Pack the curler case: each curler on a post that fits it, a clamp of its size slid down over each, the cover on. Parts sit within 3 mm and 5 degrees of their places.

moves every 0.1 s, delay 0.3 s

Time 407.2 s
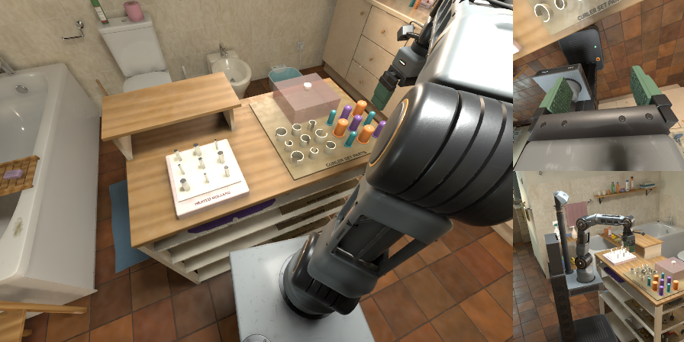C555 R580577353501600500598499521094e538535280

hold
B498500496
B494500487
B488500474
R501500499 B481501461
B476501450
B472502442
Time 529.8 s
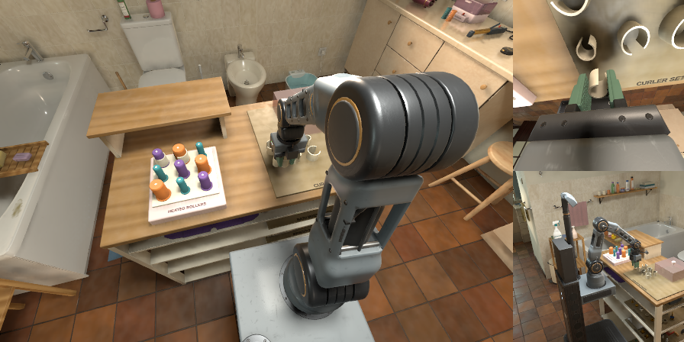C555 R516634358500600501597500524028e529537289

R450487508
R450488508
R450488508
R450488508
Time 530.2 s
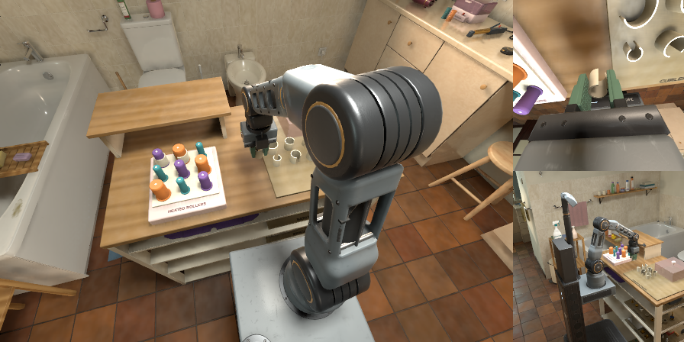C555 R495628361501600500597499524028e523538293

R450489508
R450490509
R450491509
R456495507
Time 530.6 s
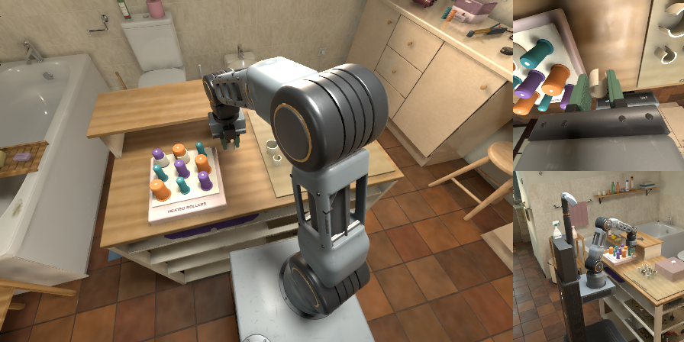C555 R473622365501600500597500524028e515542298

R466500505
R479502504
R491502502
hold
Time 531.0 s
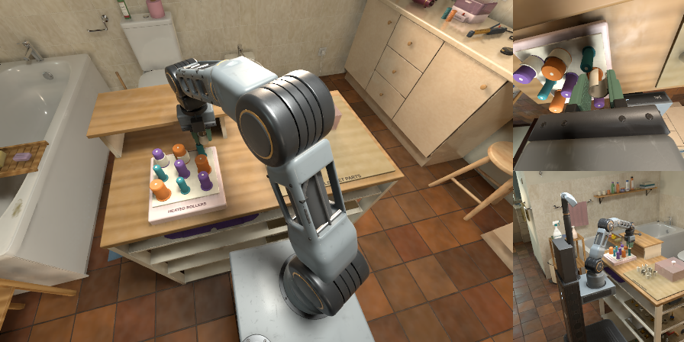C555 R454620368500600500597500524028e505548305

hold
hold
hold
hold
R501499499
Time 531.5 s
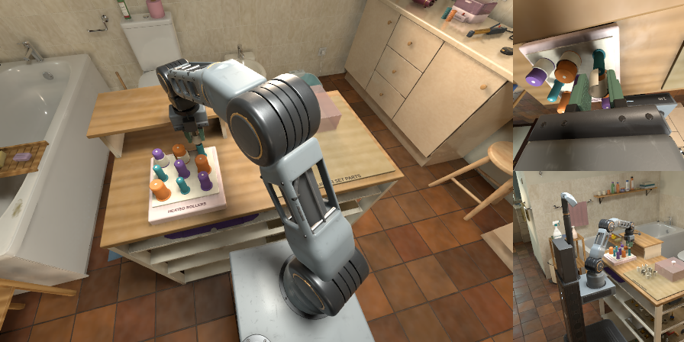C555 R451621368500600500597500524028e504549305

hold
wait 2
R500505500
R500509500
R500513500
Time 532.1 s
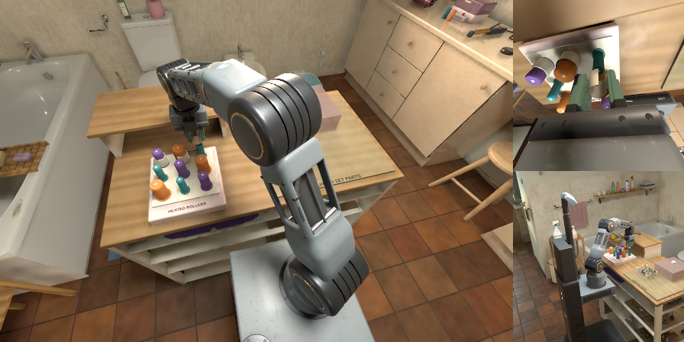C555 R452620368500600500597500524028e504549305

R501517500
R501527500
R500534500
R500529500
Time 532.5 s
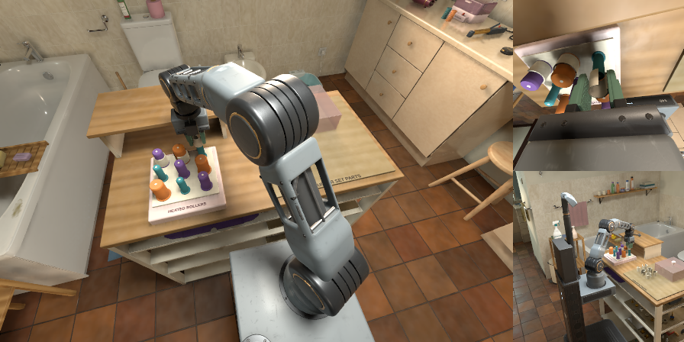C555 R452626368500600500597500524028e503550306

R500520500
R500509500
R500503500
hold
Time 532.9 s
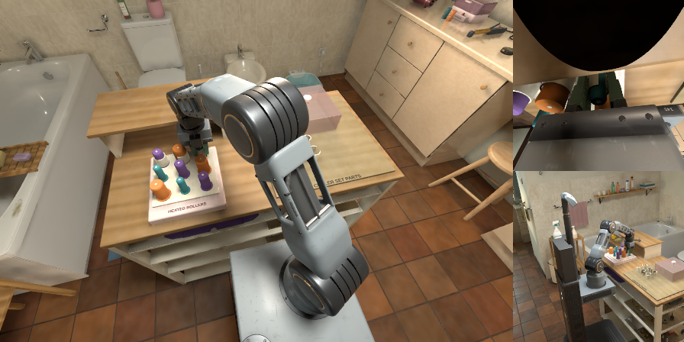C555 R452637368500600500597500524028e501552309

hold
R500501500500500500513
hold
hold
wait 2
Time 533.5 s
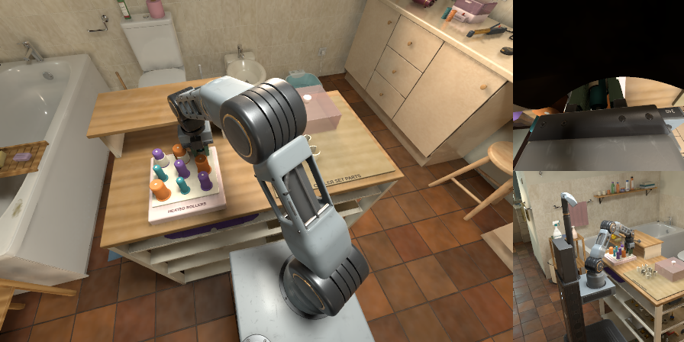C555 R452639368500600500597500524028e500553309

hold
R500490500
R500474500
R501459500
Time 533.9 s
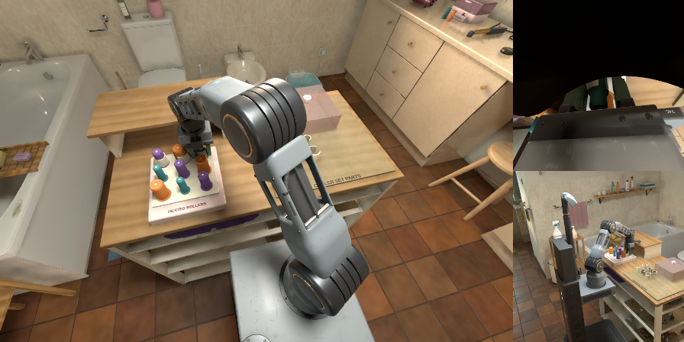C555 R452639368500600500597500524041e500553309

R503450501
R516459500
R536481499
R551500498
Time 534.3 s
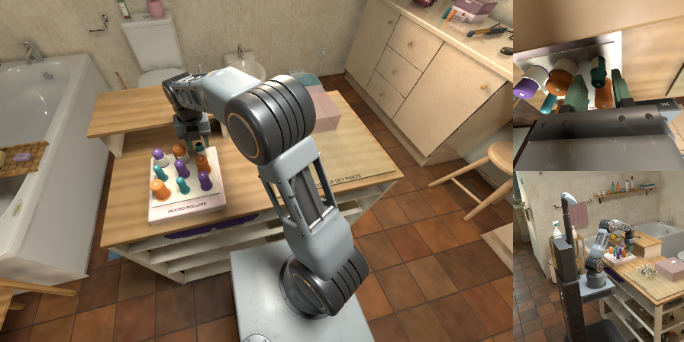C555 R452626368500600500597500524041e503550307

R555511498
R554515498
R553517498
R554517498
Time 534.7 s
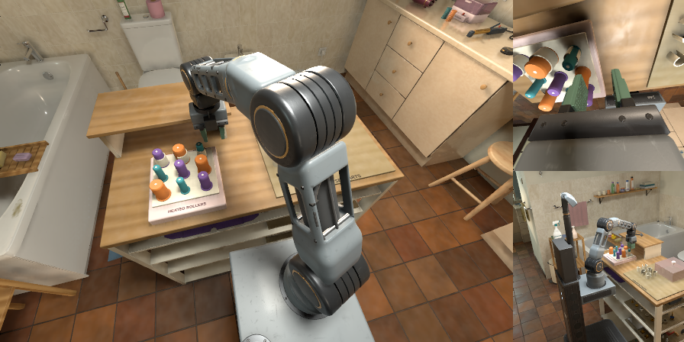C555 R471620367500600500597500524041e514543300

R554517498
R553519499
R552521499
R545521498500501500500
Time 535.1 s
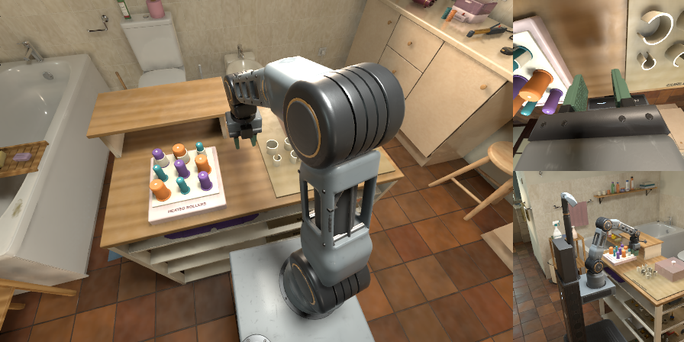C555 R495628366500600500597500524041e523540296

R533521498
R519516499
R508507500
R502501500
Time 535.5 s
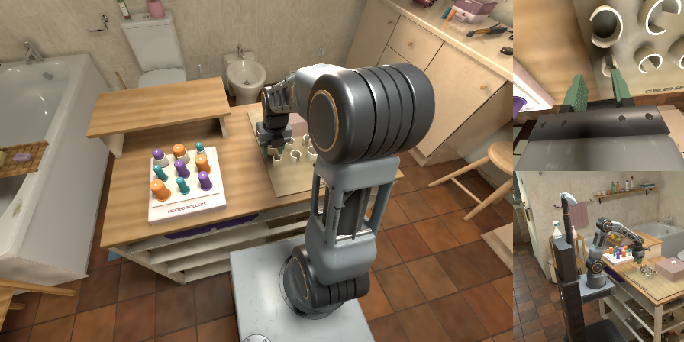C555 R514637366499600500597501524041e528539297

hold
hold
hold
R500510500
R500519500
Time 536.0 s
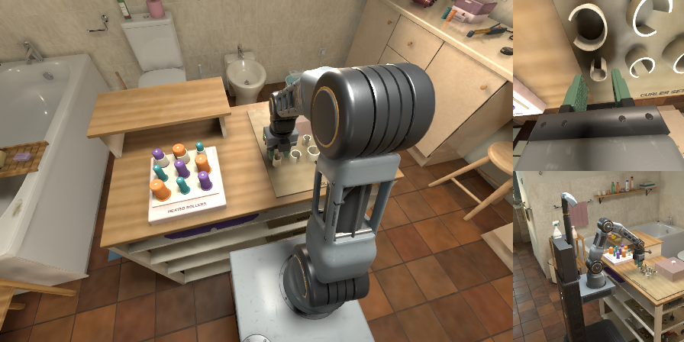C555 R516639366500600500597500524041e528540298

R500521500
R500517500
R501510500
hold
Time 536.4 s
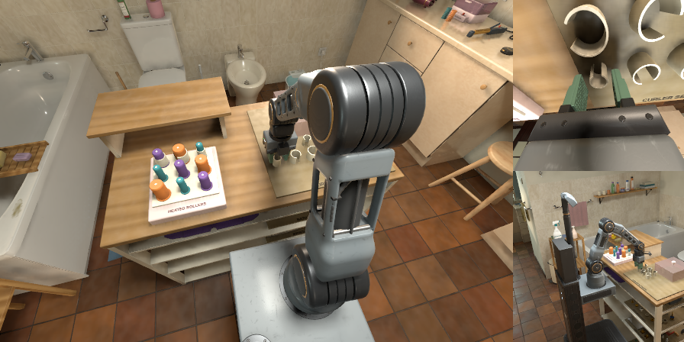C555 R516644366500600500597500524041e528541300

R500500500
hold
hold
hold
R500500500500500500460
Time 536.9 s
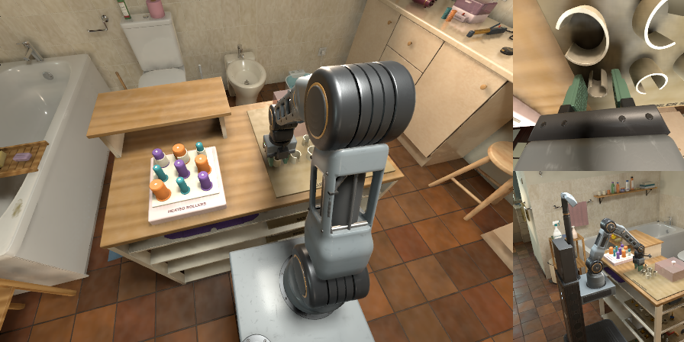C555 R516648366500600500597500524041e527542303

hold
hold
hold
hold
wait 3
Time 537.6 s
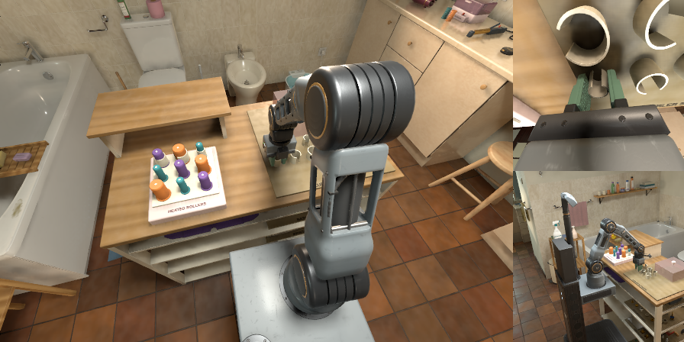C555 R516648366500600500597500524029e527542304

R497493499
R490479498
R479470495
R467469492
R458472491
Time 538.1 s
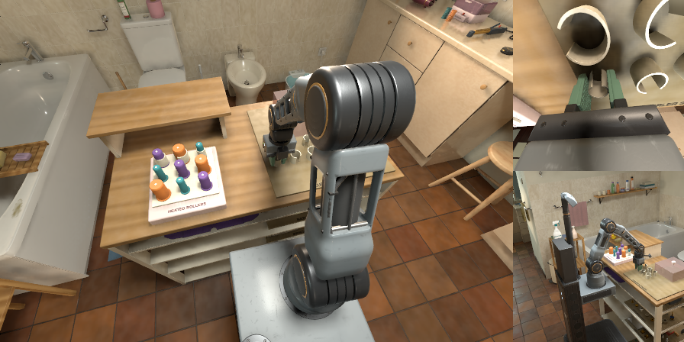C555 R515646365500600500597500524028e527541301

R453475490500500500500
R452479489
R451482489
R450484489
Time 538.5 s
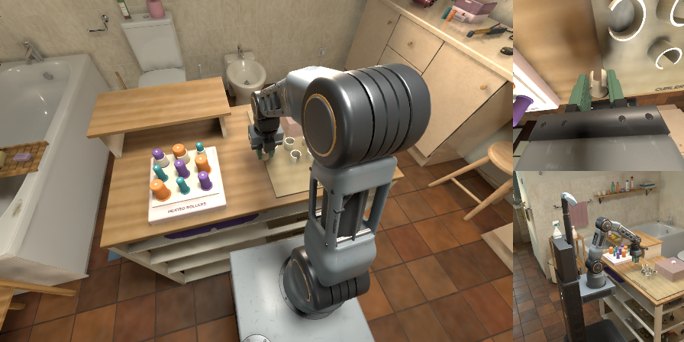C555 R503634363500600500597500524028e525539295

R449485489
R449486489
R449486489
R449486489
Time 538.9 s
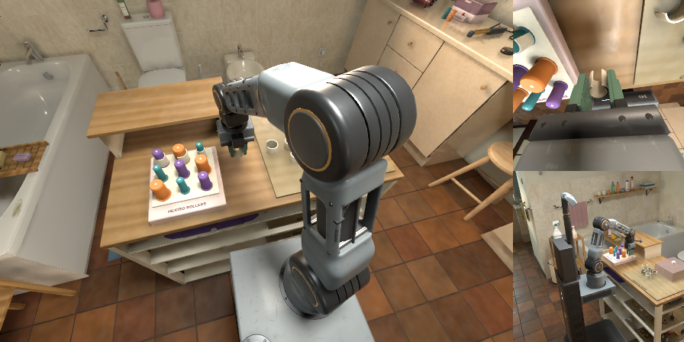C555 R481625358500600501597500524028e520539292

R449486489500499500500
R449488489
R449490489
R449495489
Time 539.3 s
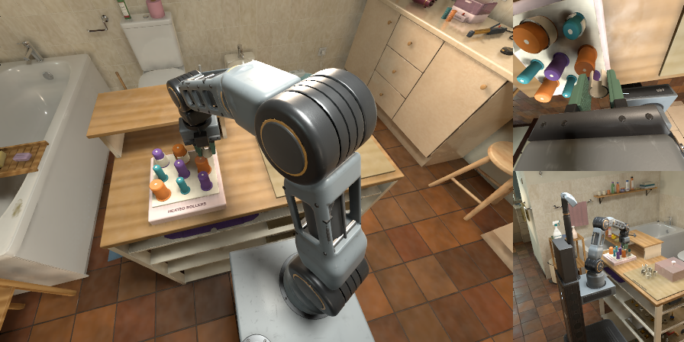C555 R459618353500600500597500524028e512541293

R449501488
R458510490
R474519494
R488518498
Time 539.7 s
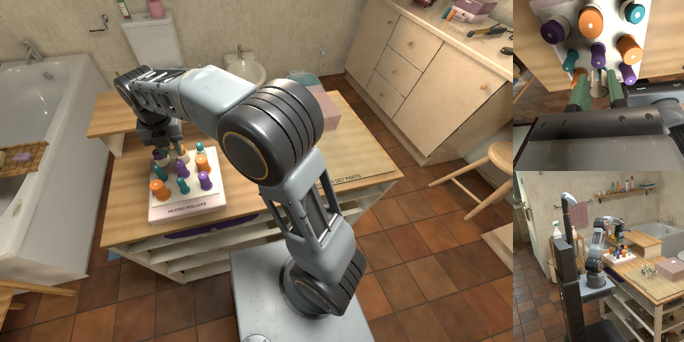C555 R434614347501600500597499524028e497548297

R496509500
hold
hold
hold
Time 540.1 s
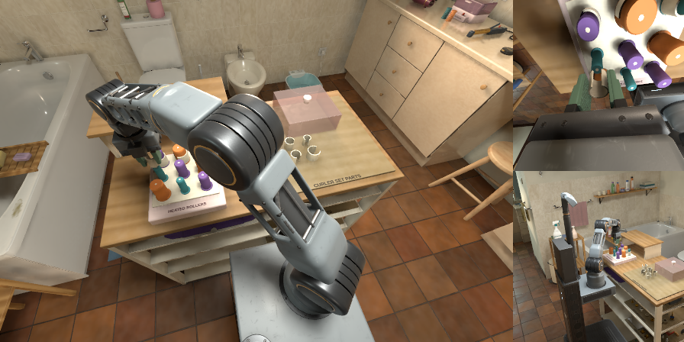C555 R423620345500600500597500524028e492552298

R500504500
R500508500
R500513500
R500518500
R500527500
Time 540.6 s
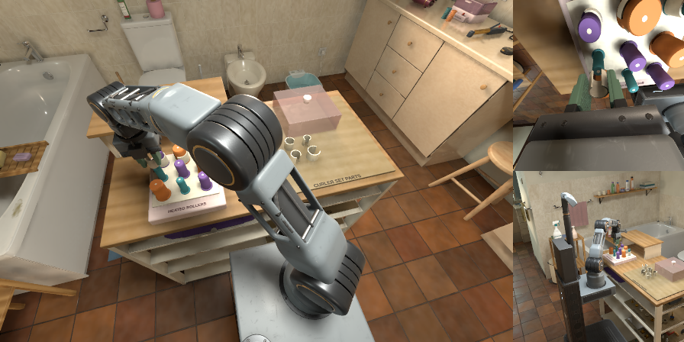C555 R423622345500600500597500524028e491553299

R500533500
R501529500
R500520500
R500510500
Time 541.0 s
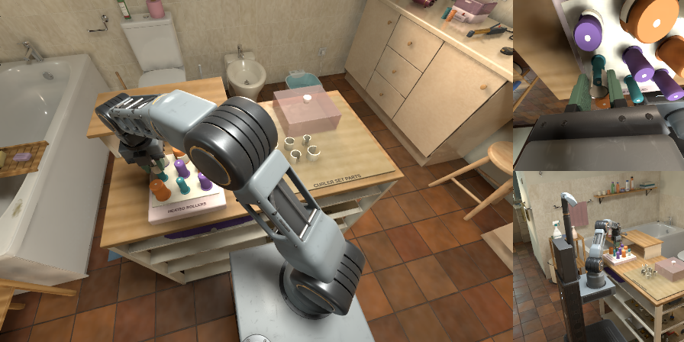C555 R423631345500600500597500524028e489555300

hold
hold
R500501500500500500521
hold
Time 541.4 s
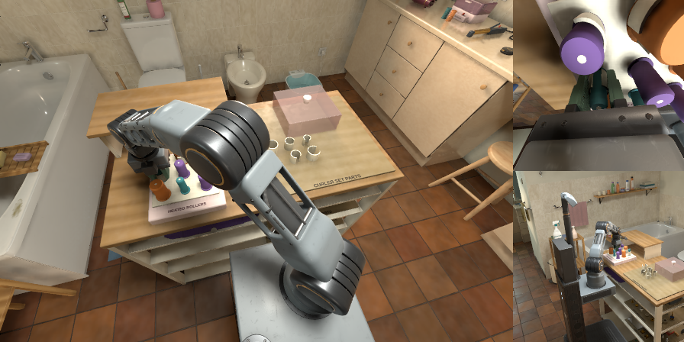C555 R423639345500600500597500524028e488557301

hold
hold
hold
hold
R500490500
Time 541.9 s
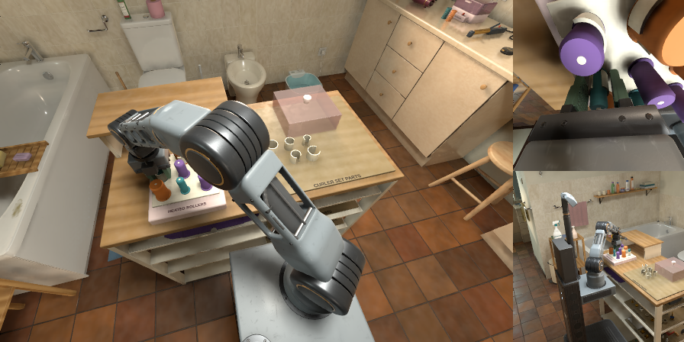C555 R423639345500600500597500524046e488557301

R500474500
R501460500
R502451501
R514458504
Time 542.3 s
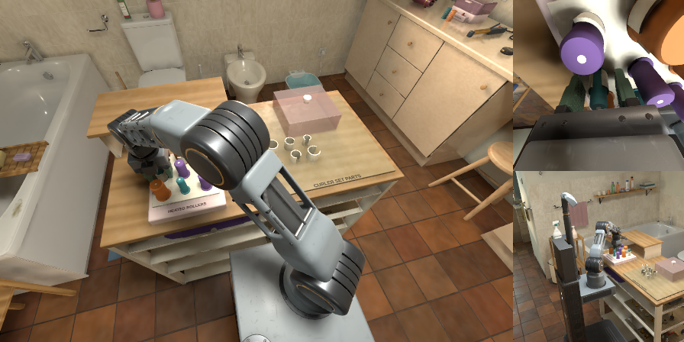C555 R423638345500600500597500524049e488556301

R534476508
R549492511
R553502512
R553507512
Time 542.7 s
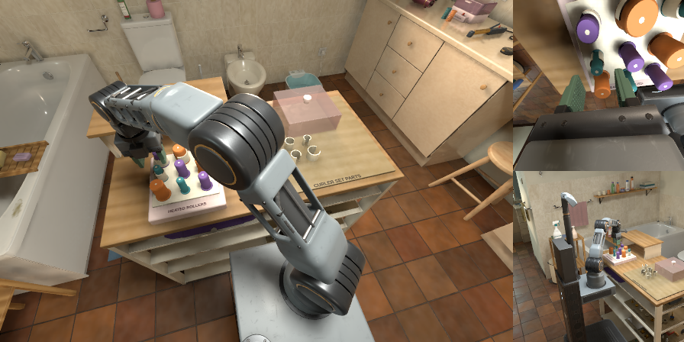C555 R428618346500600501597500524049e497549297

R553509513
R553510512
R553510512
R553510512
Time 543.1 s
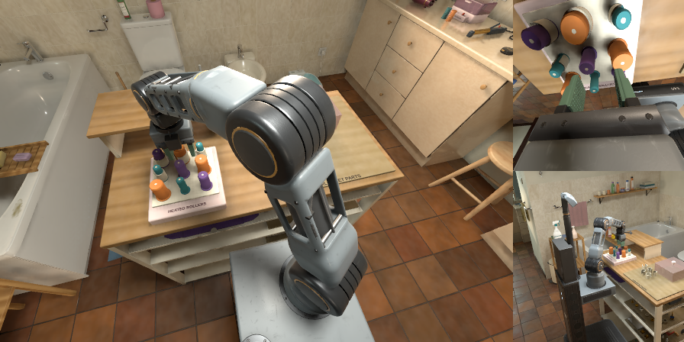C555 R451619351500600500597500524049e509542294

R553510512
R553510512
R553510512
R553510513
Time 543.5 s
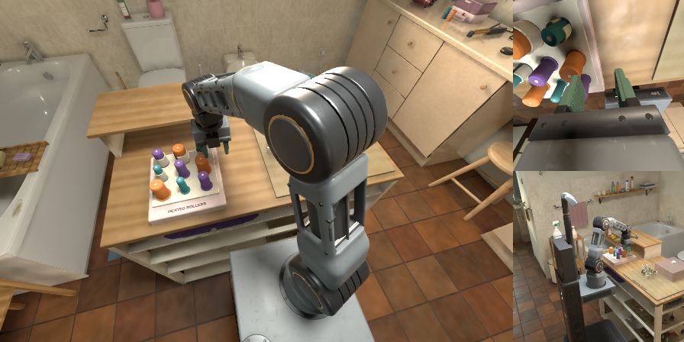C555 R474623356500600500597500524049e519539292

R553510513
R553510513500501500500
R553510512
R552512512
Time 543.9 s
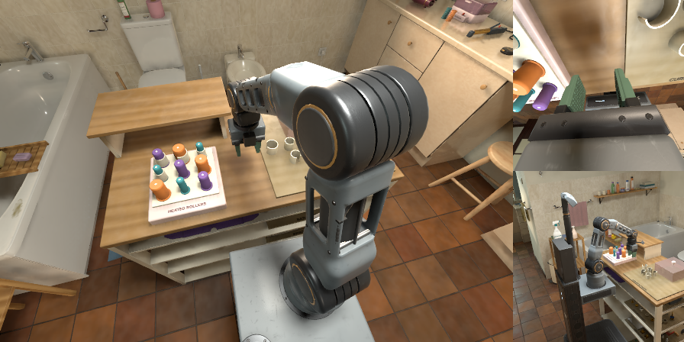C555 R497628362500600500597500524049e525538292

R551514512
R545516511
R534517509
R520514506
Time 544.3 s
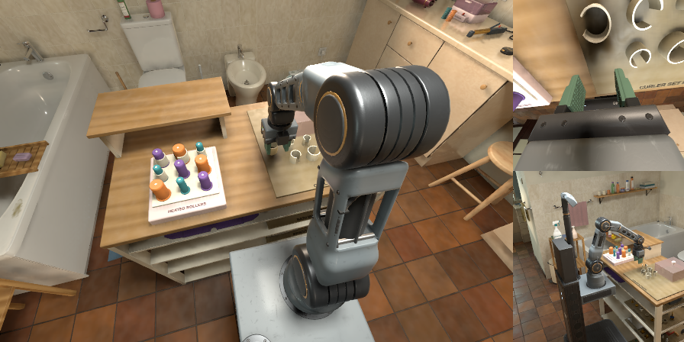C555 R520633367499600500597501524049e530539296

R508507503
hold
hold
hold
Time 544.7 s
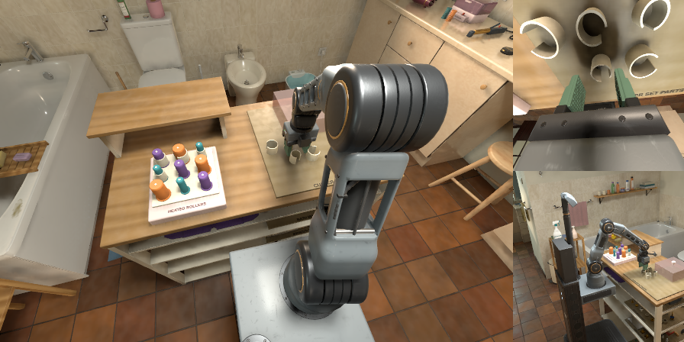C555 R533639370499600500597501524049e533541301

hold
R501509499
R501519499
R500521500
R500517500
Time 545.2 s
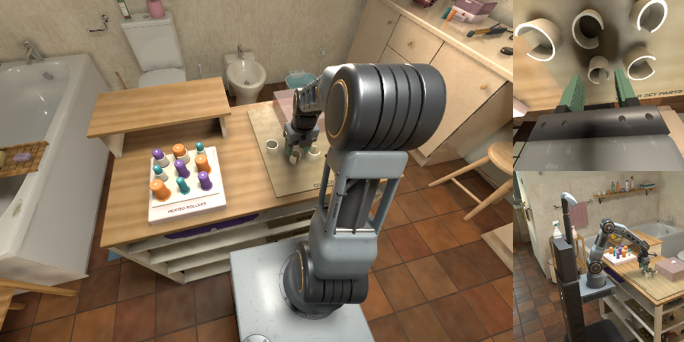C555 R533639370500600500597500524049e533541301

R500510499
hold
R500500500
hold
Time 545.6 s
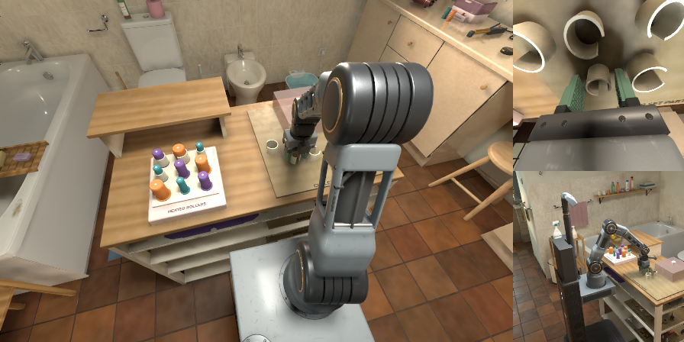C555 R533647370500600500597500524049e533543305

R500500500500500500460
R500500500500500500460
R500500500500500500460
hold
R500500500500500500460
R500500500500500500464
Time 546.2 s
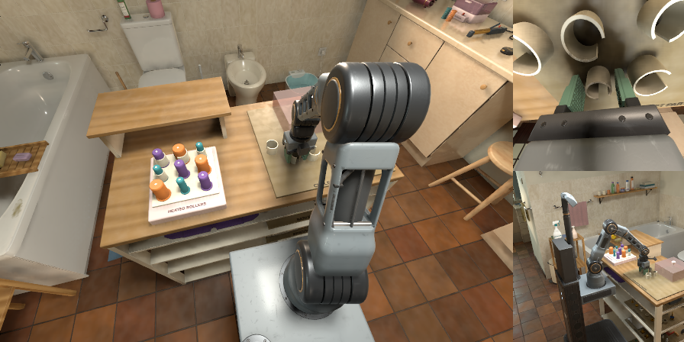C555 R533648370500600500597500524049e533543306

R499498500
R491488498
R482477496
R469474493
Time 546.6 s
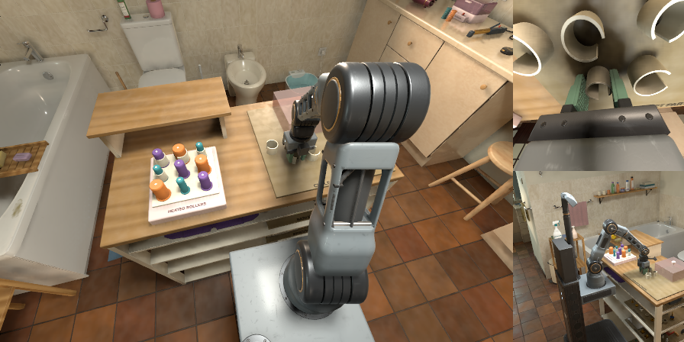C555 R533648370500600500597500524036e533543306

R460476492
R454480490
R453482489
R452484489
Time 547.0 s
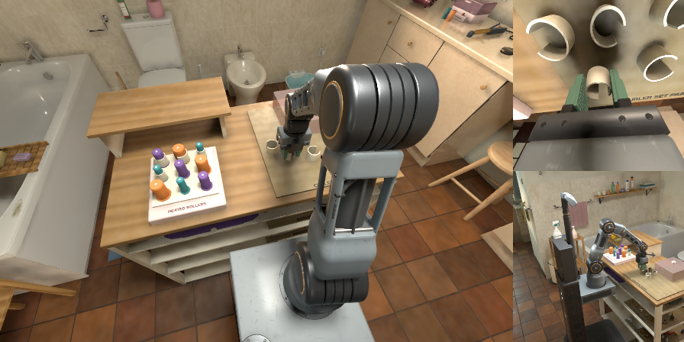C555 R523639368500600500597500524036e529540298

R451485490
R451486490
R451486489
R451487489
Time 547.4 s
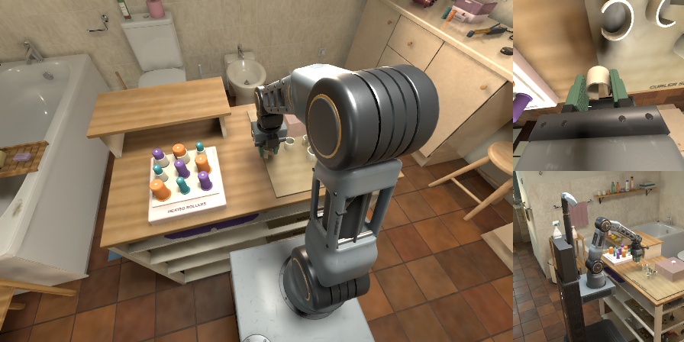C555 R505632363500600501597499524036e526538294

R451487490499499500500
R451487490
R450487489
R450489489
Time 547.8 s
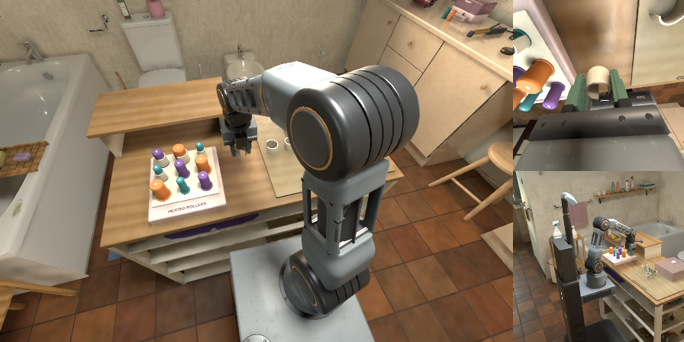C555 R481625358500600500597500524036e519539293

R450490490
R450493490
R453497489
R463504491
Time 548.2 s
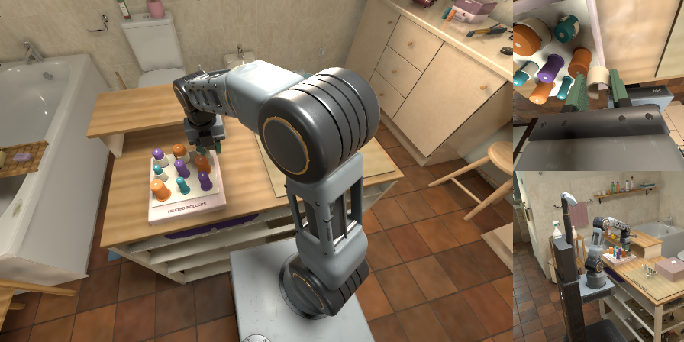C555 R459619353501600500597499524036e510542294

R476510495
R489509498
hold
R500500500
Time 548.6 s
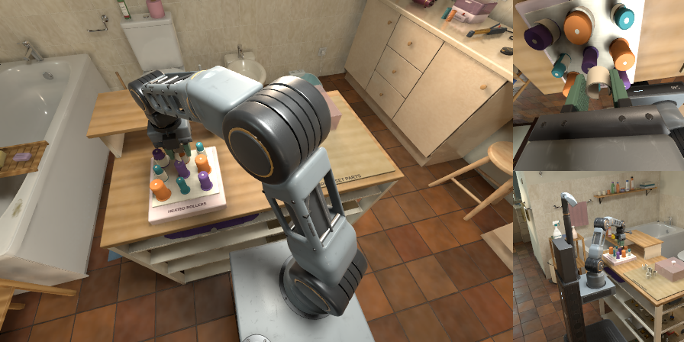C555 R441619349501600500597499524036e502546297

hold
hold
R501504500
R501509500
R500514500
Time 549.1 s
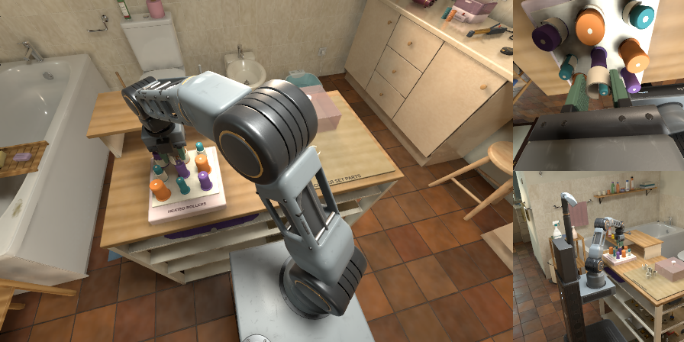C555 R439621349500600500597500524036e501546297

R500518500
R500527500
R501533500
R500529500
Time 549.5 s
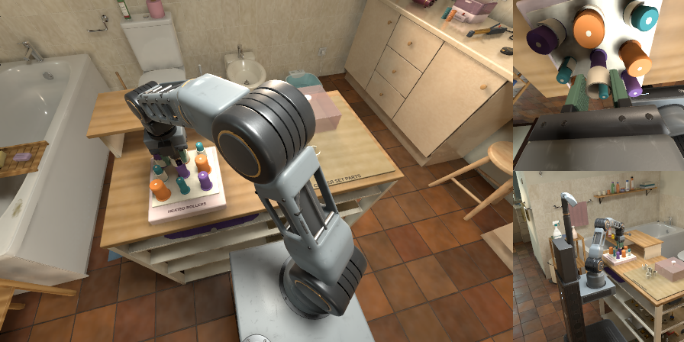C555 R439625349500600500597500524036e500547298

R500520500
R500509500
hold
hold
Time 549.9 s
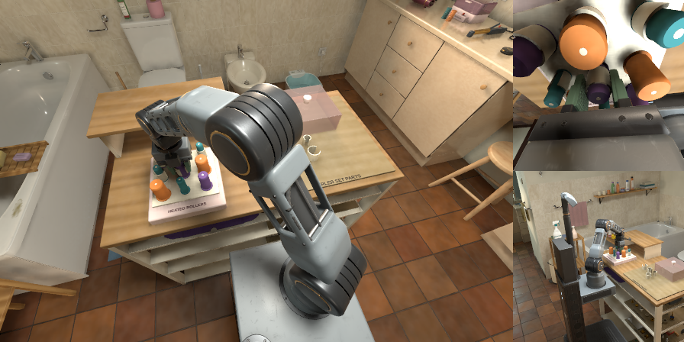C555 R439637349500600499597500524036e497550300

R501501500500500500521
hold
hold
R500501500
hold
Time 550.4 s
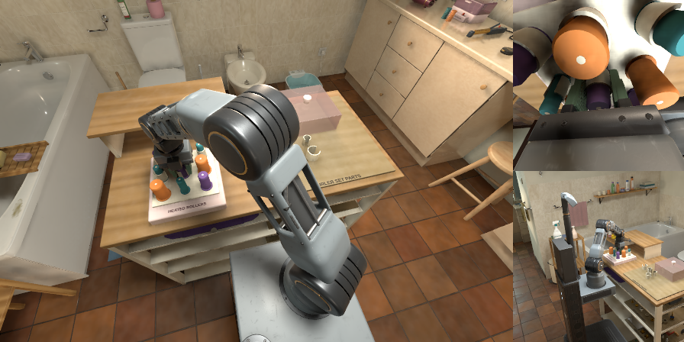C555 R439639349500600500597500524036e497550301

hold
R500490500
R500474500
R501460500
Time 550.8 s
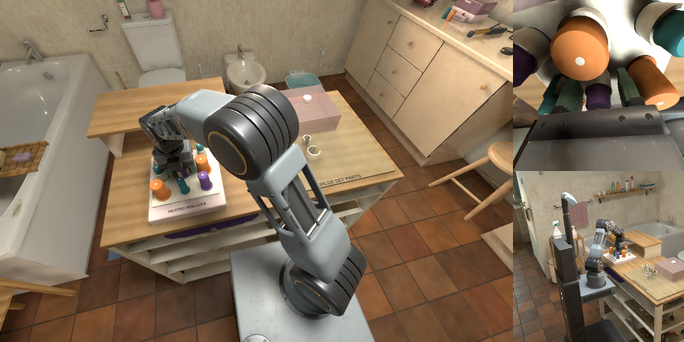C555 R439639349500600500597500524057e497550301

R502451501
R514458504
R534476508
R549493511
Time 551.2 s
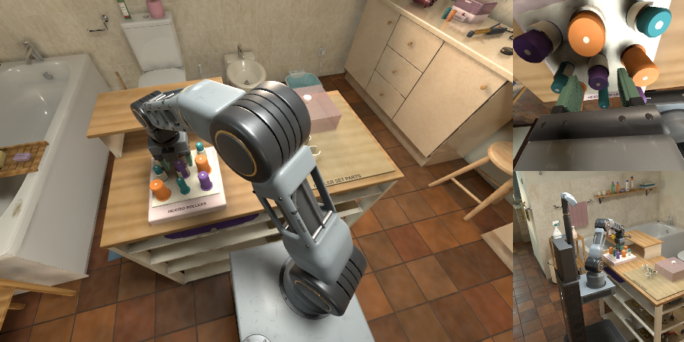C555 R440623349500600500597500524057e501547297

R553502512
R553507512
R553509513
R554510513
